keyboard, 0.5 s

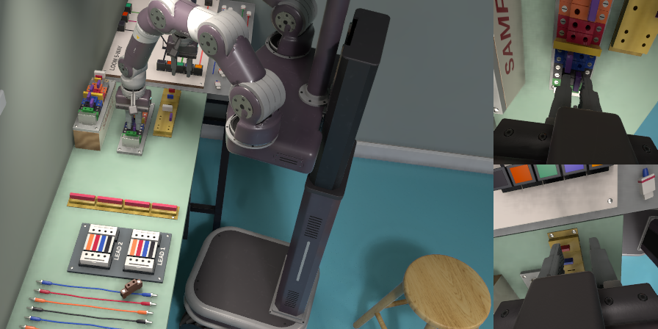R -73 1292 1642, 0 100 0, 100 0 -6, 37. L -196 1301 1383, 0 100 0, 100 0 -7, 15. Base. Camera 1378, 8 72 69, 99 -11 0

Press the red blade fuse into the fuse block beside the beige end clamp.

R> a21 f10 s14 e1 L> d13 r52 s66
